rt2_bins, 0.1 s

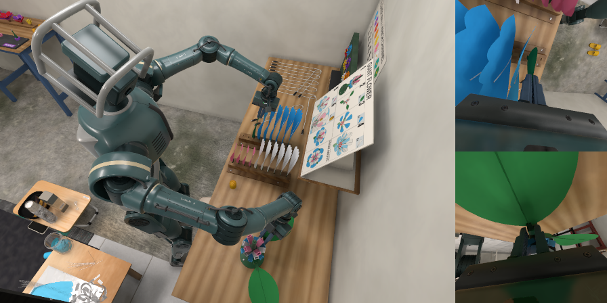R 457 -310 873, -48 -32 -82, 58 -82 -1, 16. L 540 234 998, -18 9 -98, -89 41 20, 1. Base. Camera 317 -602 1877, 4 59 -81, 99 -11 -3

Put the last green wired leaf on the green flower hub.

0 129 129 130 128 128 128 218 127 129 130 128 128 128 254 128 128 128
